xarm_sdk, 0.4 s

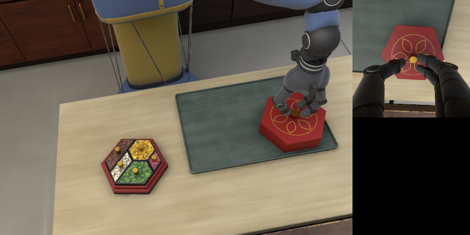R 746 329 900, -1 0 -100, 6 100 0, 26, tips 0 -25 176, 15 23 178, -15 24 178. Camera 1248 -72 1693, -58 7 -81, 22 97 -7
arm.set_servo_cartesian([745.9, 329.2, 899.8, -179.9, -0.5, 176.3])
arm.set_gripper_position(143)
arm.move_thumb(0.0, -24.7, 176.4)
arm.move_index(15.2, 23.1, 177.8)
arm.move_middle(-15.2, 23.8, 178.3)

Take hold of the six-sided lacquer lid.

arm.set_servo_cartesian([745.2, 329.0, 889.2, -179.9, -0.5, 176.3])
arm.move_thumb(0.0, -24.5, 176.3)
arm.move_middle(-15.2, 24.1, 178.4)
